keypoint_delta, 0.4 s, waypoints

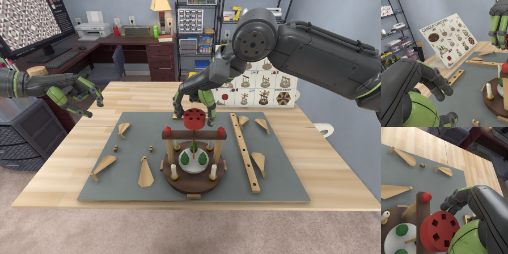R 12 266 335, 3 100 -2, -87 3 49, 72, tips 15 3 124, 24 90 126, 7 90 125, -10 40 62, -22 39 56. L -266 260 368, 56 83 -2, -59 38 -71, 23, tips 14 -27 124, 24 -66 125, 6 -66 125, -10 -40 66, -21 -39 60. Base. Head 0 42. Camera 500, 0 67 74, 100 0 0

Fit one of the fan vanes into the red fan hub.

R500496500496500503504500498t500501500i500500500m500500500r500500504l500500503 L500500500t500500500i500500500m500499500r500500500l500500500 B500500500
